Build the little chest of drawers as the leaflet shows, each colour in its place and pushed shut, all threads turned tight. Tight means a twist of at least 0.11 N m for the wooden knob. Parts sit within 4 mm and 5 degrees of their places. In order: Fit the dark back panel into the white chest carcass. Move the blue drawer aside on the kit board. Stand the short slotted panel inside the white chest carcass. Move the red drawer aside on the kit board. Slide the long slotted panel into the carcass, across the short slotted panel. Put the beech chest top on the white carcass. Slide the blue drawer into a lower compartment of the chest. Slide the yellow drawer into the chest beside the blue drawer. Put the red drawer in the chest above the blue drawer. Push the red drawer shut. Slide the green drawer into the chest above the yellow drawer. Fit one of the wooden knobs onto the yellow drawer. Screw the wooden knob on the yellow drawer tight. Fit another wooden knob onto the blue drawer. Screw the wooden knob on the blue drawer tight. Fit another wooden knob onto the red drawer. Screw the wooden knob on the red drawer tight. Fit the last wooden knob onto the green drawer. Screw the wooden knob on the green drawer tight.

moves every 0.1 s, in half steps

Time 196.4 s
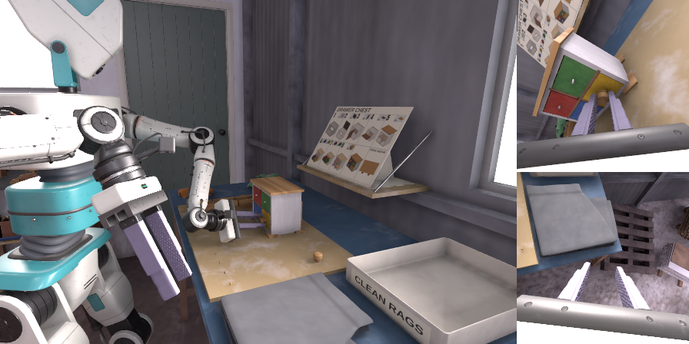C513 R468570350544588484495485401054e383512309 L502600492573526563522578441024e450532505

L502500501497500500500
L502500501496500499500
L502500501488500496500
L501502498451500482500
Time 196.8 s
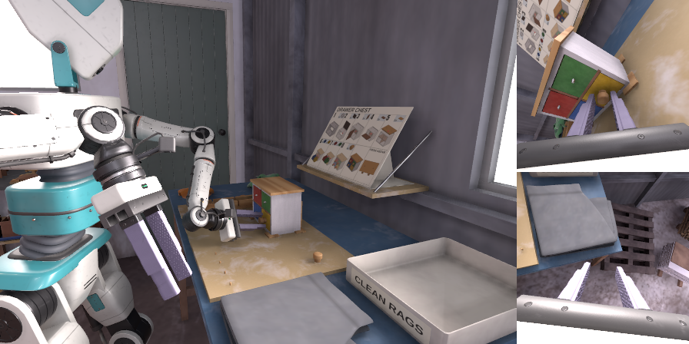C513 R468570350544588484495485401054e383512309 L502601492574527562522577440032e450531507

L501502498412500469500e496480596
L501502498394500463500
L501500496391500460500
L501500496391500460500
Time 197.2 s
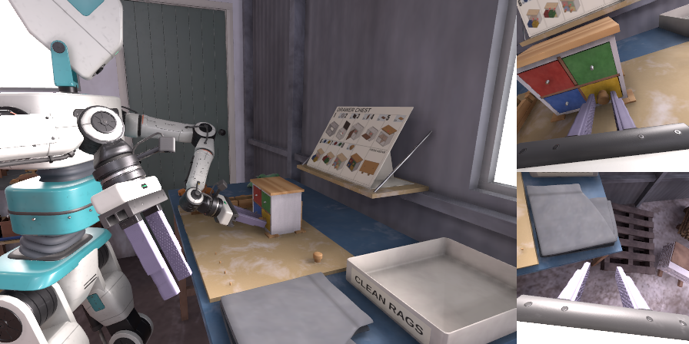C513 R468570350544588484495485401054e383512309 L503601492584543534535506406032e446530531

L500500497391500460500e446530605
L501498498391500460500
L500498497400500462488e443546567
L500498497437500476500
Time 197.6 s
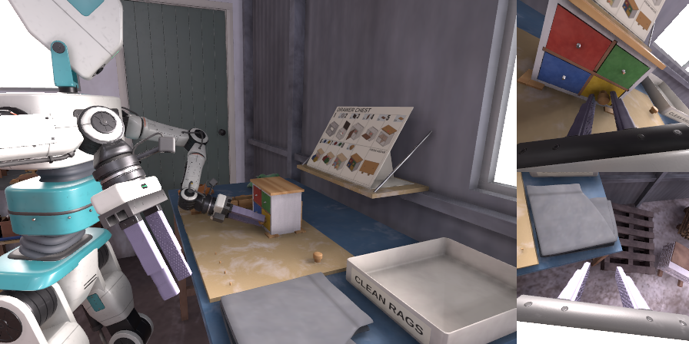C513 R468570350544588484495485401054e383512309 L503600491594533506527435429032e433538551

hold
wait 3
L502500501500500500495
hold
hold
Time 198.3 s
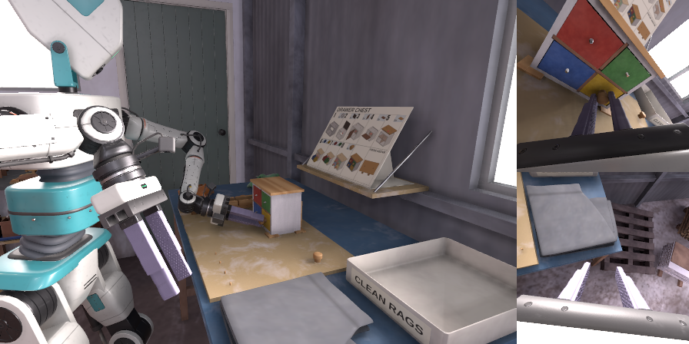C513 R468570350544588484495485401054e383512309 L503600491596527500522422442024e432539552

L502502501546500516500
L502502504592500532500e554456441
L502502504610500538500
L502502504612500539500
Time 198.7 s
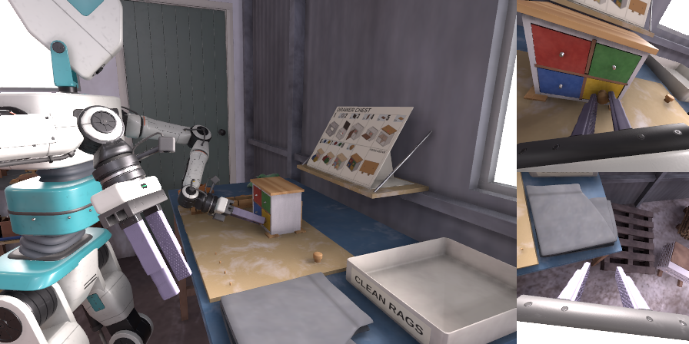C513 R468570350544588484495485401054e383512309 L503601491589540519533469411024e441532541

L502502504609500540500
L502500504609502540500e539484373
L503500505609502540500
L502500504601502536500
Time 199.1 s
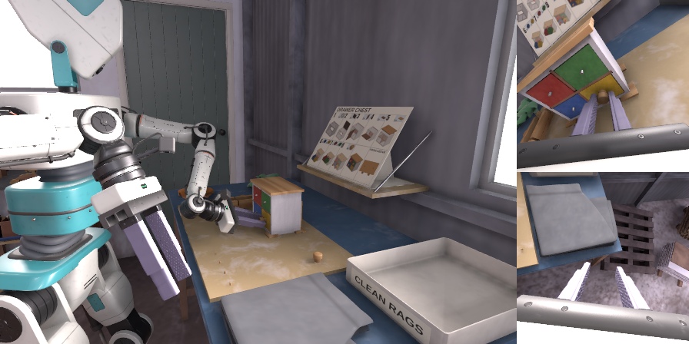C513 R468570350544588484495485401054e383512309 L502601492578538550531545416024e450529514

L503498502566502523500
L503500502525502510510
L503500502503502502508
hold
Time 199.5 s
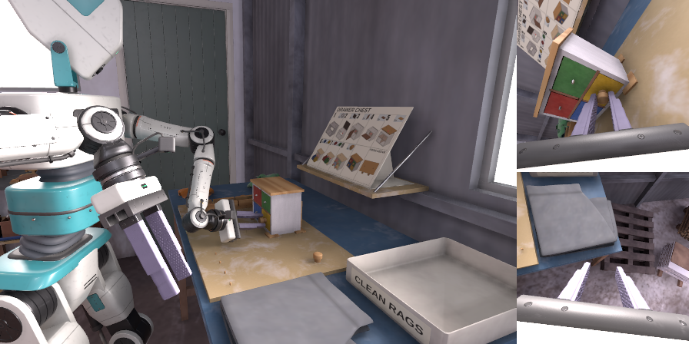C513 R468570350544588484495485401054e383512309 L502600492573526563522578442032e450531505

L500502500496500499500
L498502499488500496500
L498502499451500482500
L501502498411500468500
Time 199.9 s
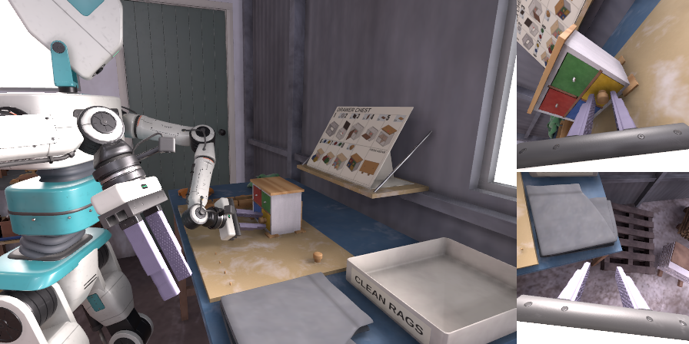C513 R468570350544588484495485401054e383512309 L503601492574530560524572435032e450530510

L501502498393500462500
L502500497391500460500
L501500496391500460500
L501500496391500460500e447528603
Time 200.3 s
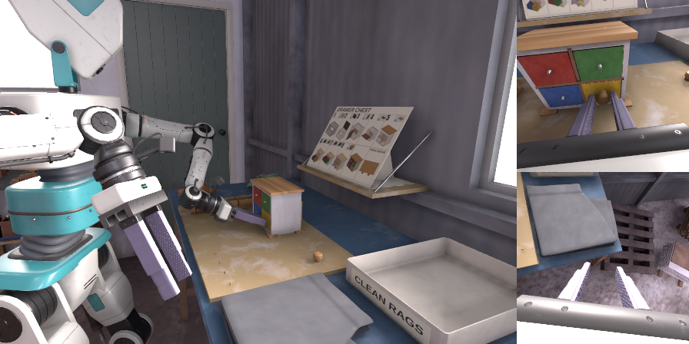C513 R468570350544588484495485401054e383512309 L503601491587542525534484408032e443531538

L501500498392500459500
L501498498400500462488
L500498497439502477500
L500498497479502491500
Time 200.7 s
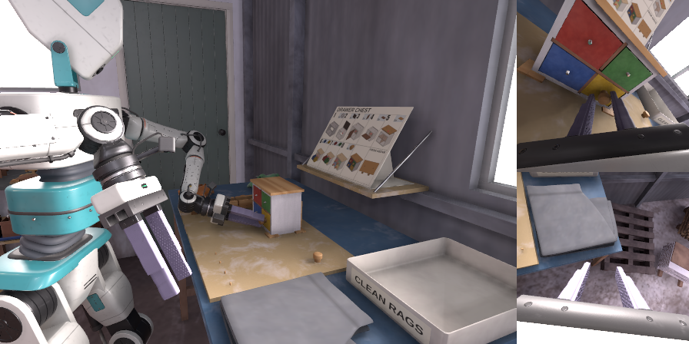C513 R468570350544588484495485401054e383512309 L503601491596527500522423441032e432539552

L501498498
hold
hold
L502500501508498503495e511490493
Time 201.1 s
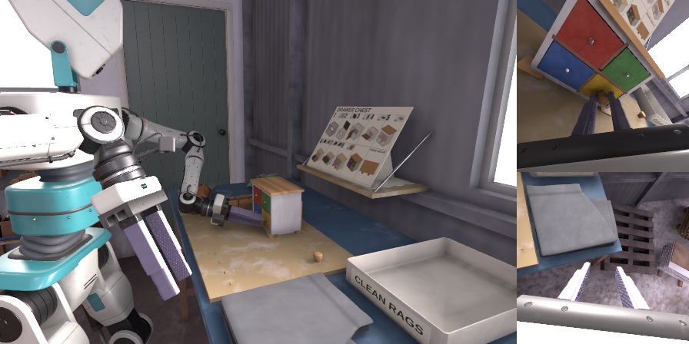C513 R468570350544588484495485401054e383512309 L503600491596526500521422441024e432539552

L503502502546498516500
L503502502588500531500e550458445
L502502504607500538500
L502502504612500539500e561462393
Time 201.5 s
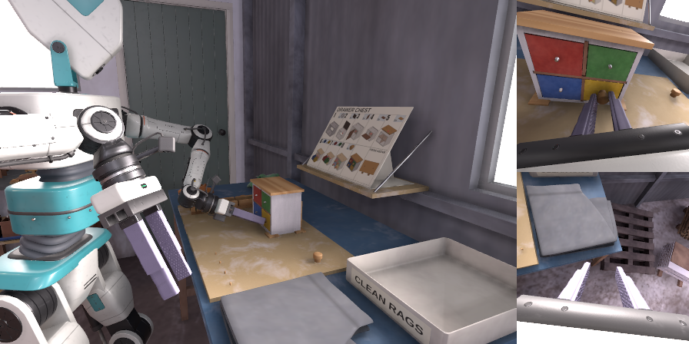C513 R468570350544588484495485401054e383512309 L503601491588542523534479408024e441532541

L502502504612500539500
L502500504610502541500
L502500504609502540500
L502500504601502536500
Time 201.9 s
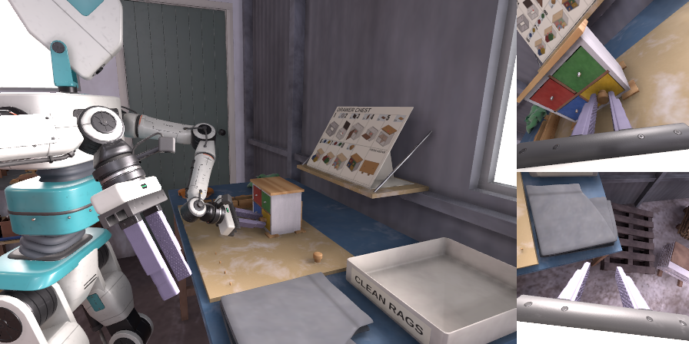C513 R468570350544588484495485401054e383512309 L502601492576532557527563427024e450529514

L503498502564500525500
L503500502525500510510
L502500501504502501508
L502500501496502499500
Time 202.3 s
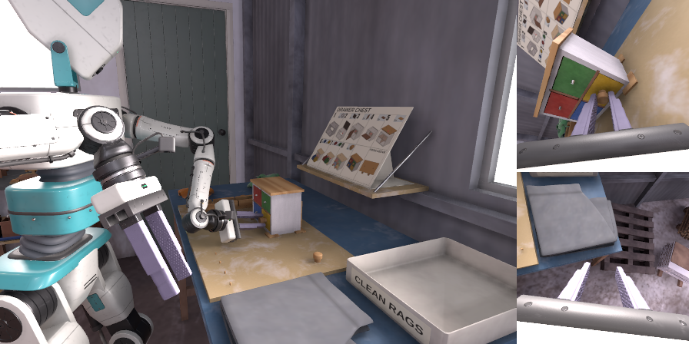C513 R468570350544588484495485401054e383512309 L502600492573526563522579442024e450532504

hold
L500500500488500496500
L501502498451500482500
L501504498411500468500
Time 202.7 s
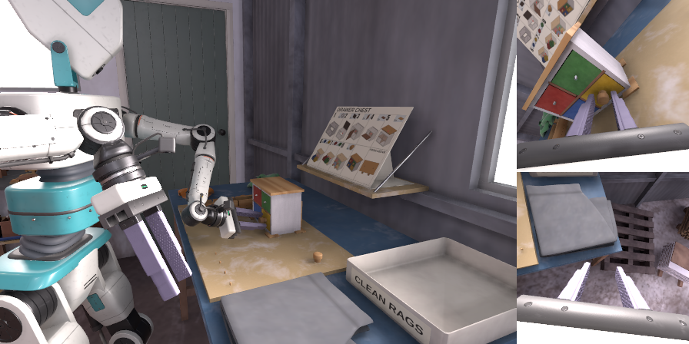C513 R468570350544588484495485401054e383512309 L503601492576535554528557423034e450530510

L500502497393500462500
L501500496391500460500e471500617
L501500496391500460500
L500500497391500460500
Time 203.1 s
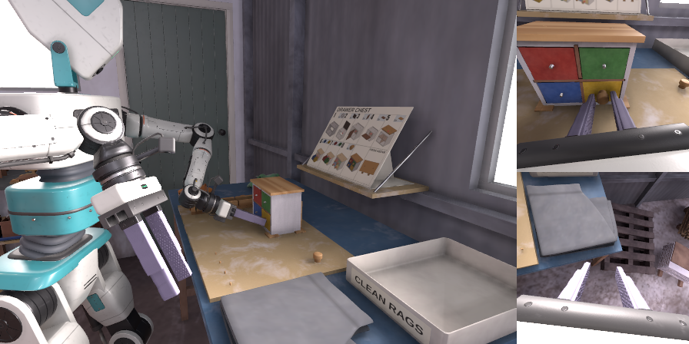C513 R468570350544588484495485401054e383512309 L503601491589541521534472410032e444530537

L501500498391500460500
L501498498400500462488e444544565
L501498498439502477500
L500500500481500492500
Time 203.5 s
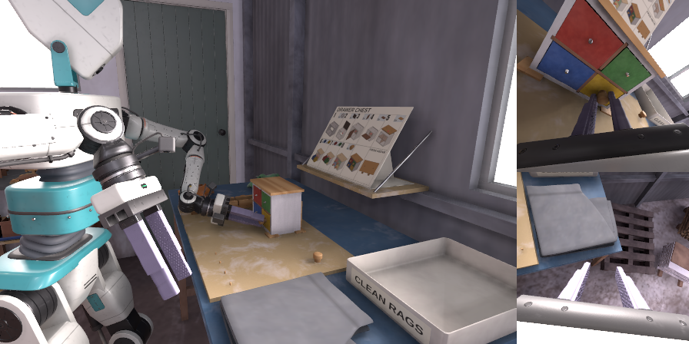C513 R468570350544588484495485401054e383512309 L503600491596527499521421442025e432538552

hold
L502500501509500502495
L502500501546500516500
L502502504588498531500e552458444
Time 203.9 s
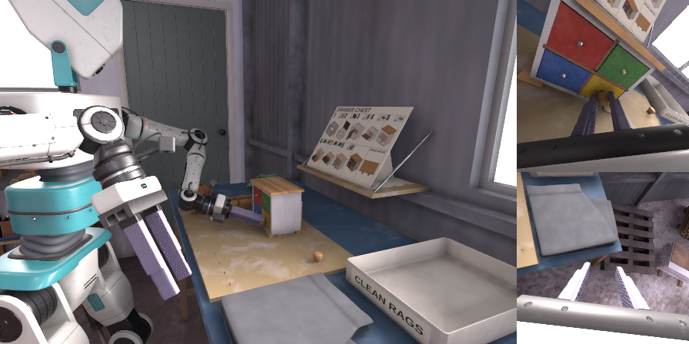C513 R468570350544588484495485401054e383512309 L503600491595531504525432431024e434537550

L502502504607500538500
L502502504610500538500
L502500504610502538500
L501500506609500540500e538484377
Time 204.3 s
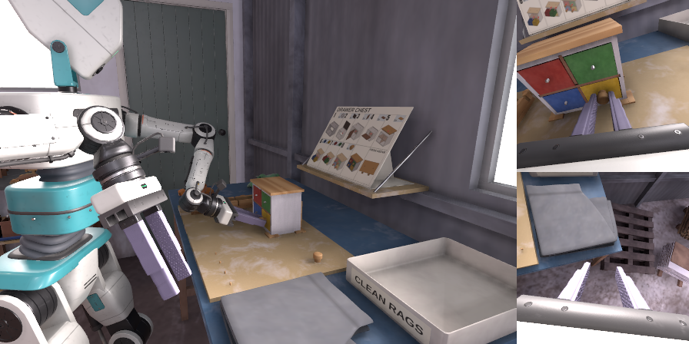C513 R468570350544588484495485401054e383512309 L503601492581541541534524409024e447530528

L501500506609500540500
L500498503600500538500
L502498501564502525500
L502500501525502510510
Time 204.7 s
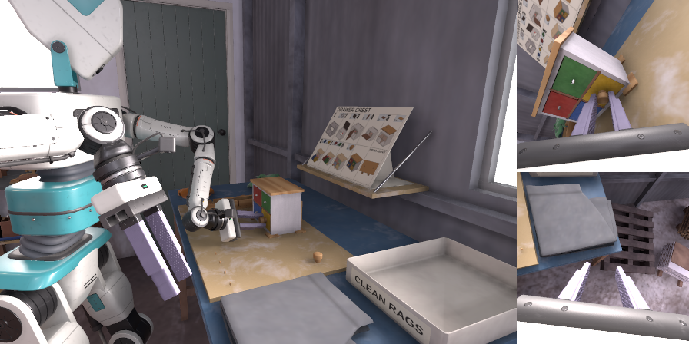C513 R468570350544588484495485401054e383512309 L503600492573527562523577440024e450531505

L502500501504502501509
hold
L500500500496500499500
L498502499487500497500
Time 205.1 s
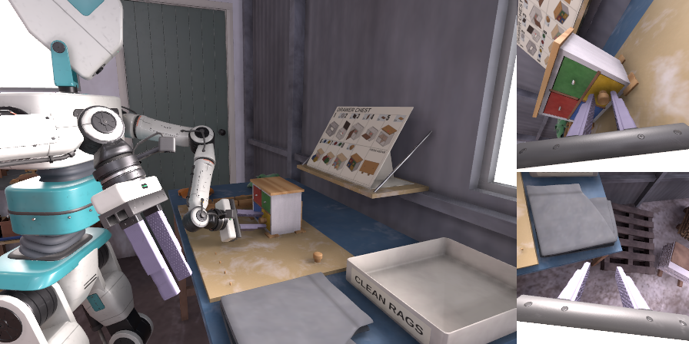C513 R468570350544588484495485401054e383512309 L503600492573527562522577440033e450531505

L500504500451500482500
L500504500411500468500
L501502498393500462500
L502500497391500460500
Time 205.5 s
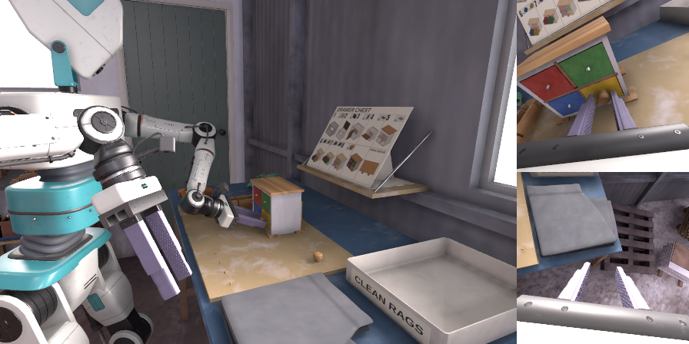C513 R468570350544588484495485401054e383512309 L503601492582542538534517408033e448529524

L501502496391500460500e458514615
L501500496391500460500
L500498497391500460500
L500498497400500462487e441548568
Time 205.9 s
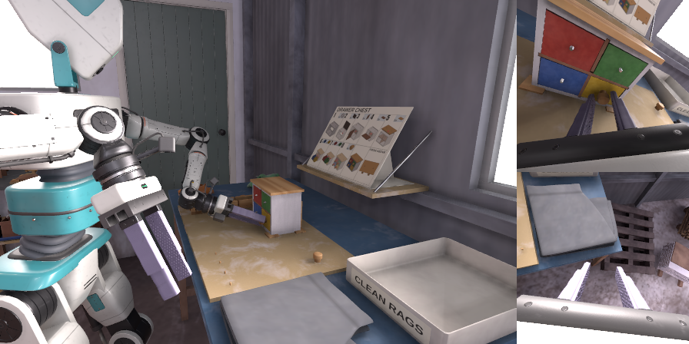C513 R468570350544588484495485401054e383512309 L503601491594533506527435429033e437535548

L501498498439502477500
L501498498479502491500
hold
hold
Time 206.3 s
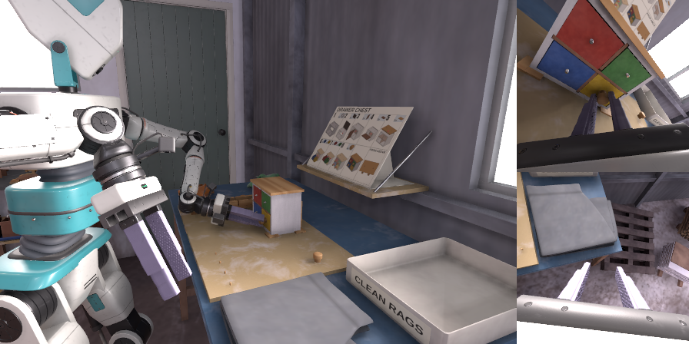C513 R468570350544588484495485401054e383512309 L503600491596526500521421442024e432539552

hold
hold
L500500500500500500496
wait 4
L502502501548498517500e529476472
L502502504594498533500
L502502504609500540500e562454414
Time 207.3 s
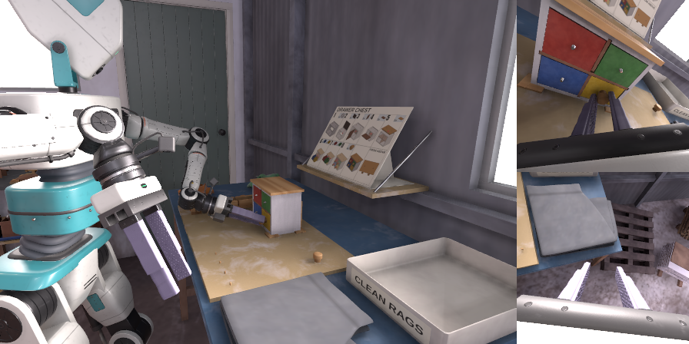C513 R468570350544588484495485401054e383512309 L503600491594534508528440425024e438534546

L502502504609502540500
L502502504610502538500
L502502504610502538500
L502500504609500540500
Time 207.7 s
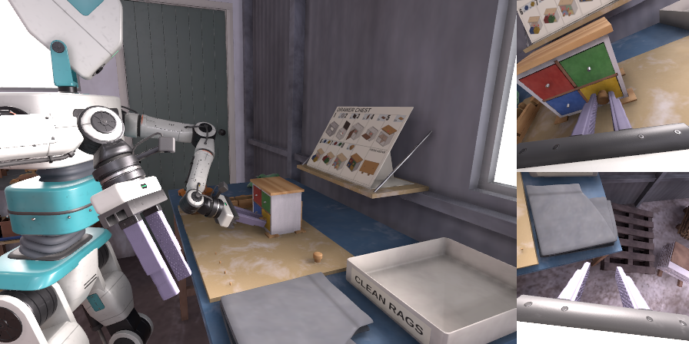C513 R468570350544588484495485401054e383512309 L503601492580539546533535412024e449529521

L502500504600500538500
L500500503563502524500
L502500501525502510510e500500474
L502500501506502502508
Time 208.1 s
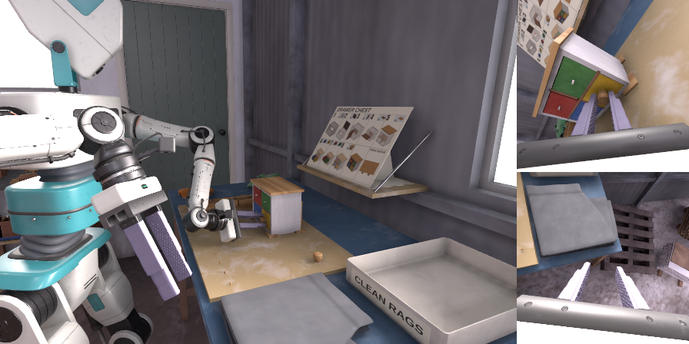C513 R468570350544588484495485401054e383512309 L503600492573526563522578442025e450531504

L502500501497502500500
L502500501494500498500
L500502500488500496500
L498504499452500483500
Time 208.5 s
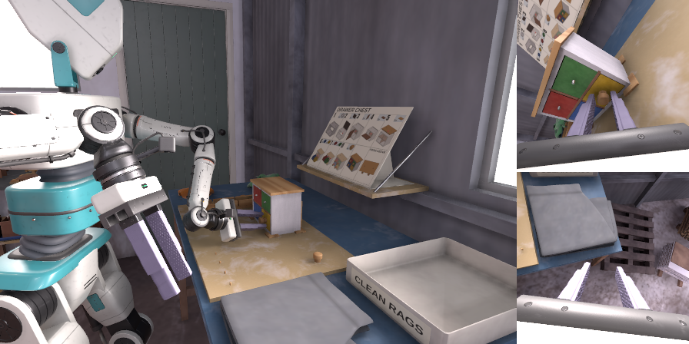C513 R468570350544588484495485401054e383512309 L503600492574528562523575438033e450531506

L501502498411500468500
L501502498393500462500
L500500497391500460500
L501500496391500460500e457516616
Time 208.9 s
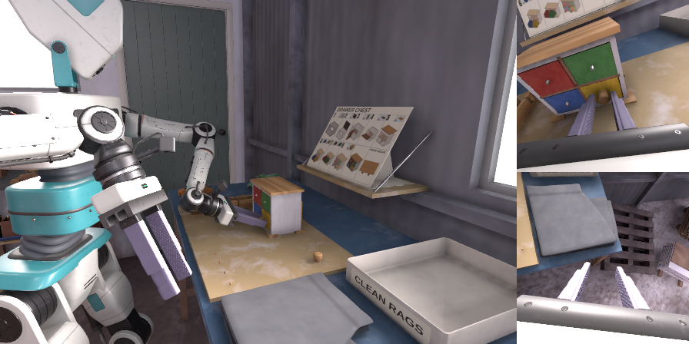C513 R468570350544588484495485401054e383512309 L503601492582542538534517408033e446529531

L501500496391500460500
L502500497391500460500e440538593
L501498498400500462479
L500498497439502477500
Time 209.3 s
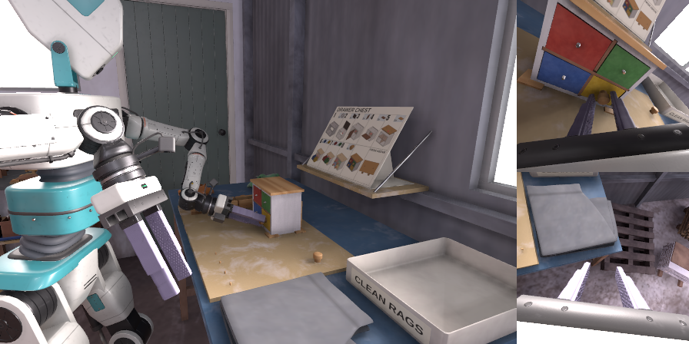C513 R468570350544588484495485401054e383512309 L503601491595530503525428435033e434537550

L498498499479502491500
hold
hold
L502500501
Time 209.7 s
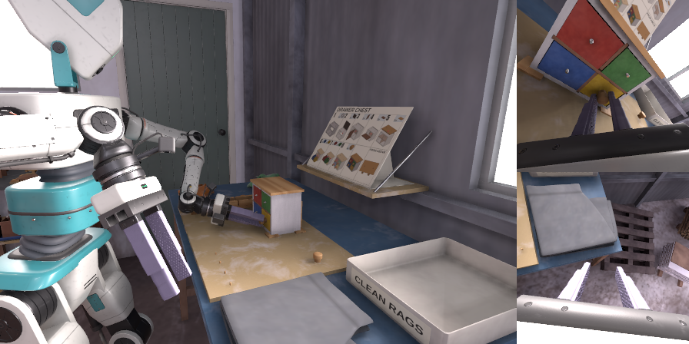C513 R468570350544588484495485401054e383512309 L503600491596526500521421442024e432539552

L502500501508500503500
L503502502546498516500e531470473
L503502502588498531500
L502502504607500538500
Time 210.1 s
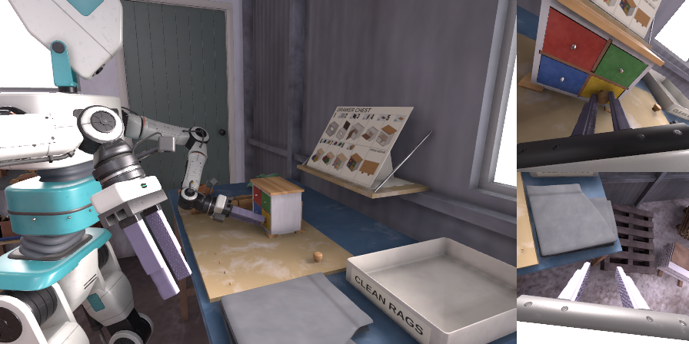C513 R468570350544588484495485401054e383512309 L503600491594534507528439425024e438534546

L502502504612502539500e559462396
L503502505612502539500
L503502505612502539500
L503500505612502539500
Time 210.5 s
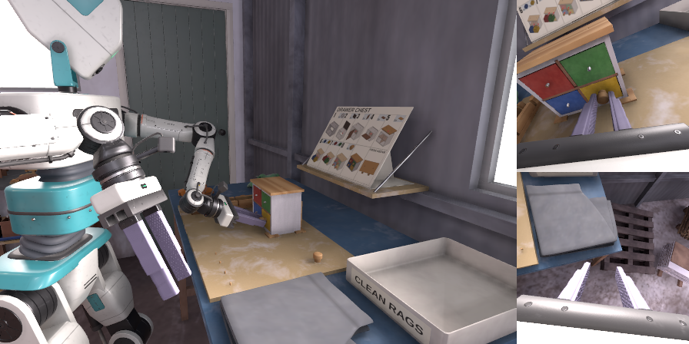C513 R468570350544588484495485401054e383512309 L503601492580540545533534412025e449528521

L502498504603500537500
L502496501566500523500
L502498501527502511500
L502500501
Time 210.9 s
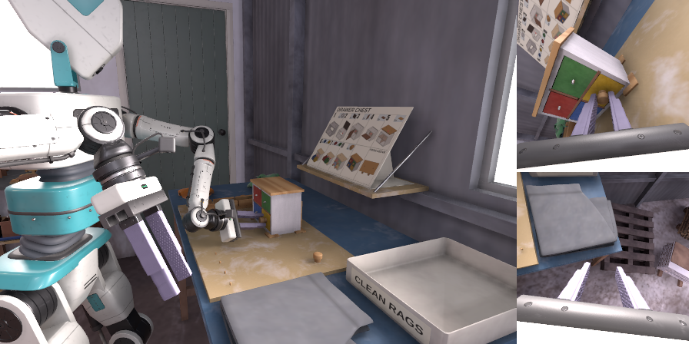C513 R468570350544588484495485401054e383512309 L503600492573527562522578441024e450531505

hold
hold
L502500501502500501516
hold
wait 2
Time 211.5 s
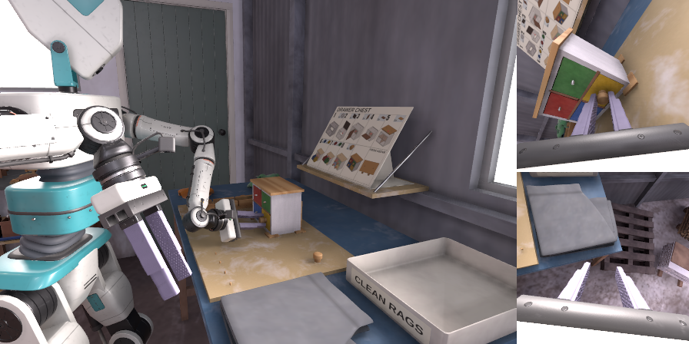C513 R468570350544588484495485401054e383512309 L503600492573527562521578441024e450531505

hold
hold
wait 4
L498502499
hold
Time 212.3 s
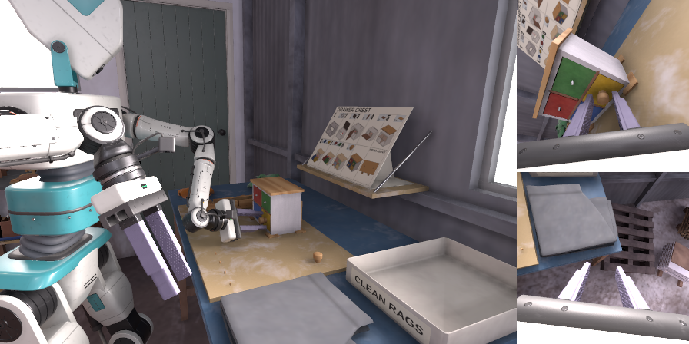C513 R468570350544588484495485401054e383512309 L503601492573527562521578442040e450531504

hold
hold
L494498495
L486494489
L478488480497498498500
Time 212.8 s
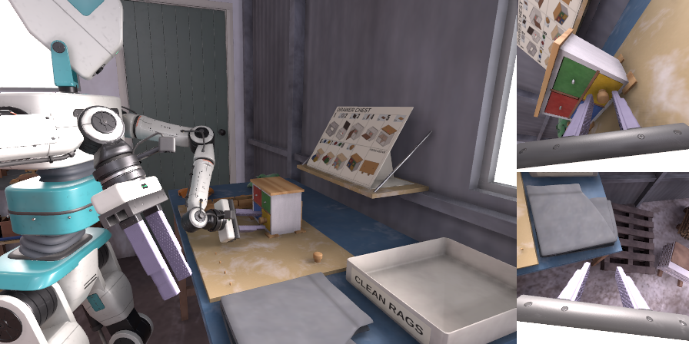C513 R468570350544588484495485401054e383512309 L502600491573527563521578442040e450531504

L473482476491498495512
L476474479479496491500
L484466485467492484500
L493460492455488480500
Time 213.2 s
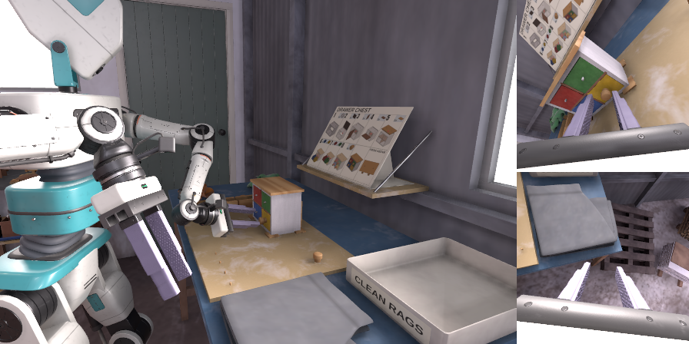C513 R468570350544588484495485401054e383512309 L497595487573530561527570433040e451529506

L501454498447484476500
L506454502444482477500e501472551
L506456502444482477500e499472547
L504454501443480478500e498458542
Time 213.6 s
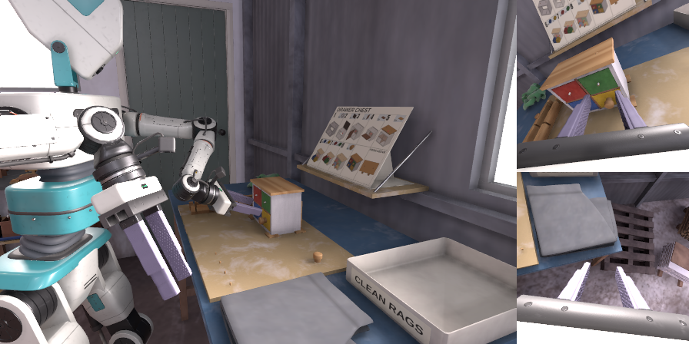C513 R468570350544588484495485401054e383512309 L497585486573541555545532417052e451523517

L504454501445478480500e498442534
L506454502445474482500e495438526
L504454501445472482500e491458541
L504454501445472482500e488480544
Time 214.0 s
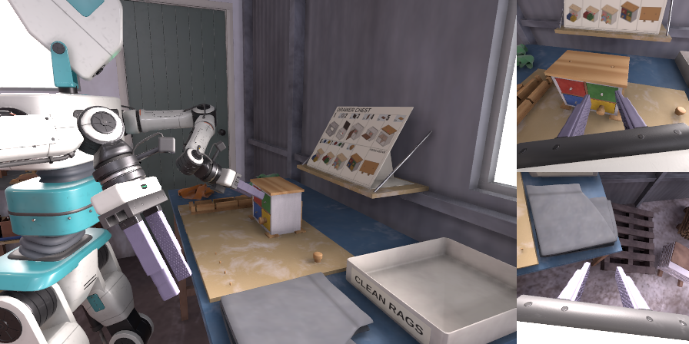C513 R468570350544588484495485401054e383512309 L498574486570553547563483425052e449511525

L504454501446472485500
L504454501446470485500
L504456501447468486500
L506456502447466489500
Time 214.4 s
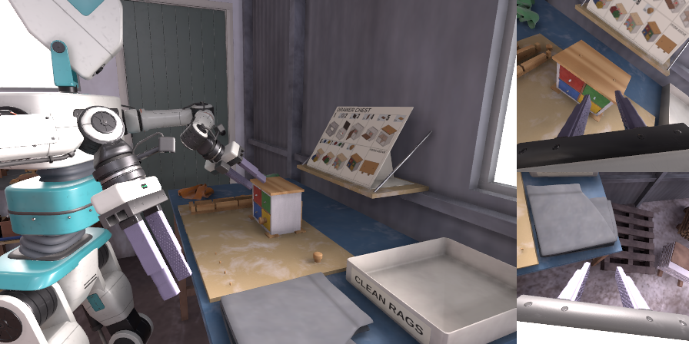C513 R468570350544588484495485401054e383512309 L499565487568562539573452451052e446510535

L508458503449466491500
L512466507449464491500
L520478513449462493500
L531490519451460495500
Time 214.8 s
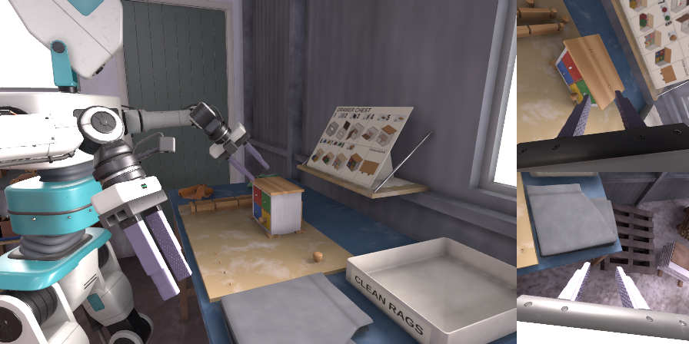C513 R468570350544588484495485401054e383512309 L502556488562573529576435501052e443512542

L536498523451460495500
L539502525452460496500e485514526
L539502525453458499500e487510526
L539502525453458499500
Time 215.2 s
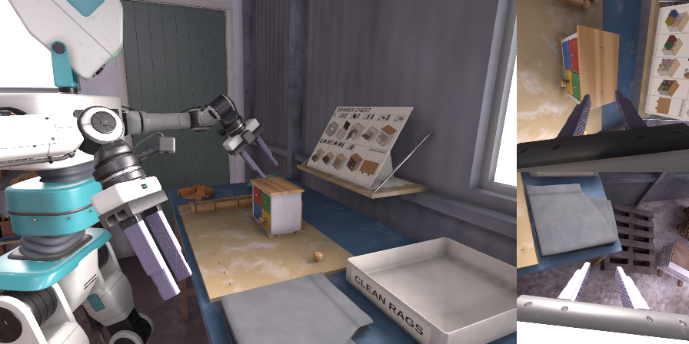C513 R468570350544588484495485401054e383512309 L510556494556580519566442548052e440515547

L539502525454456500500
L537506527456454504500
L537506524458454505500
L534514522458454505500
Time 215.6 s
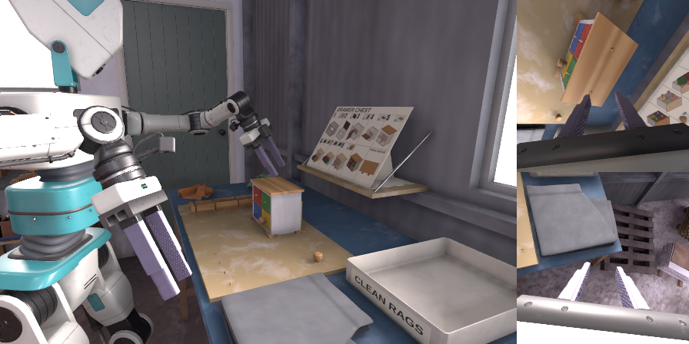C513 R468570350544588484495485401054e383512309 L518557499549586509543466584052e439519549

L529522518459454506500
L523528516464458507500
L519528512469462507500
L514522508479472504500
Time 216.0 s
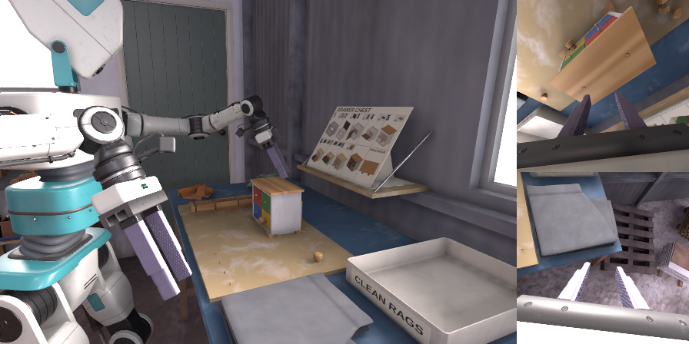C513 R468570350544588484495485401054e383512309 L524563503543590499513494599052e438523549

L508514503488484503500
hold
hold
hold
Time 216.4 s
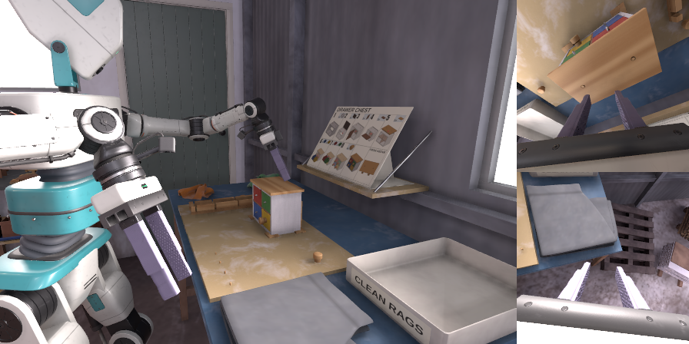C513 R468570350544588484495485401054e383512309 L525564503542591497506500600052e438524548

B501500504
B505500515
B509500531
R503500502 L502502504 B514501545
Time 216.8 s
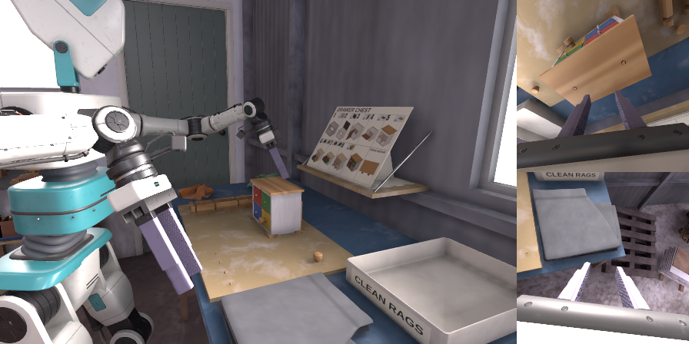C513 R474570355545588486500485401054e391512311 L524564511542591500501500600052e435524552

L501502506 B517501557
R503500502 B520501564
B520501567
L500500500 B520501566
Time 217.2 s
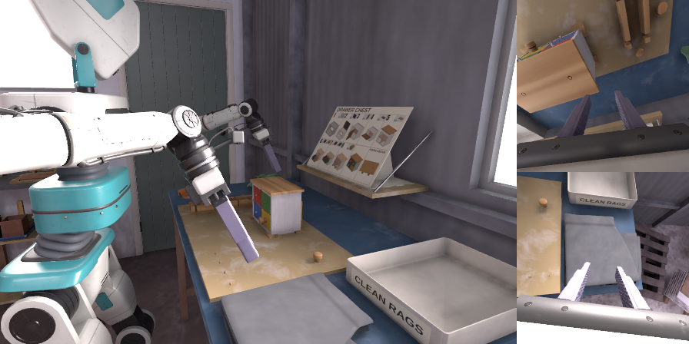C513 R498570379547588495519485403054e425512320 L517564542542591508482500598052e422524565

B518501561
B516501552
R498500499 L500500497 B512501540
B507500525
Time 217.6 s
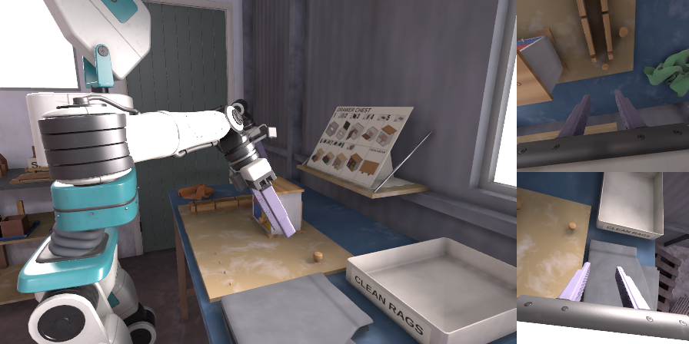C513 R515570403547588502534485407054e452512333 L506565567540591514467500594052e409524575

L500498497
R497500495 L501498496
R498500496 L502498497
hold
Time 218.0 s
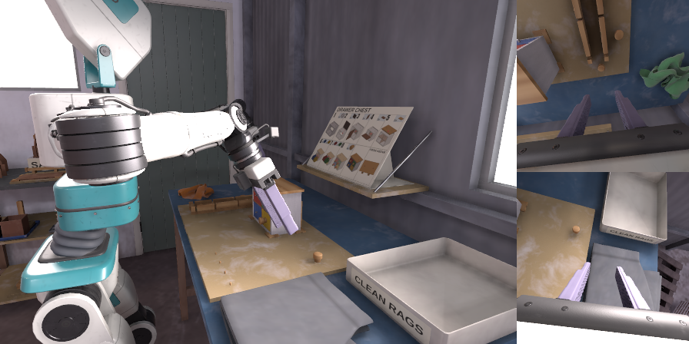C513 R515570405547588503535485408054e454512334 L505564569540591515465500594052e408524575

hold
hold
hold
L500510500
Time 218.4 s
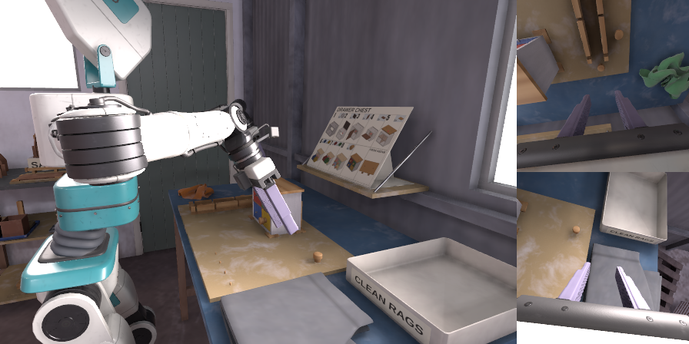C513 R515570405547588503536485408054e454512334 L505564569540591515465500594052e408524575

L502524501
L503546502
L503562502
L505572504
